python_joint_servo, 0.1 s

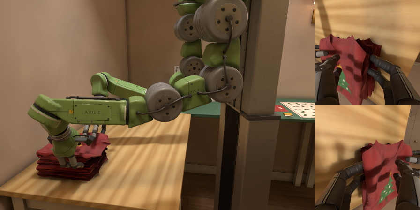R joints -1 -7 34 83 164 130 62, 488 -68 77, 8 49 -87, 14 86 50, 63, tips 19 -5 145, 18 74 147, -18 74 147, -18 -8 147. L joints 5 -5 66 33 74 -126 -55, 519 112 75, -8 -50 -86, 13 85 -50, 70, tips 18 13 149, 18 -73 147, -18 -74 147, -18 8 147. Torso joints 714. Base. Camera 293 826 467, -7 -96 -27, -100 7 -1
right.servo_j([-0.012, -0.122, 0.601, 1.455, 2.856, 2.263, 1.083])
right.gripper.move(0.063)
right.move_thumb(0.019, -0.005, 0.145)
right.move_index(0.018, 0.074, 0.147)
right.move_middle(-0.018, 0.074, 0.147)
right.move_ring(-0.018, -0.008, 0.147)
left.servo_j([0.084, -0.080, 1.153, 0.583, 1.298, -2.203, -0.958])
left.gripper.move(0.070)
left.move_thumb(0.018, 0.013, 0.149)
left.move_index(0.018, -0.073, 0.147)
left.move_middle(-0.018, -0.074, 0.147)
left.move_ring(-0.018, 0.008, 0.147)
torso.move(0.714)
base.move(0.000, 0.000, 0.000)

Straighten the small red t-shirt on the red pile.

right.servo_j([-0.001, -0.128, 0.604, 1.457, 2.852, 2.271, 1.067])
right.gripper.move(0.066)
right.move_thumb(0.019, -0.008, 0.147)
right.move_index(0.018, 0.073, 0.146)
left.servo_j([0.095, -0.076, 1.151, 0.580, 1.300, -2.209, -0.965])
left.gripper.move(0.066)
left.move_thumb(0.018, 0.008, 0.146)
left.move_ring(-0.018, 0.007, 0.146)
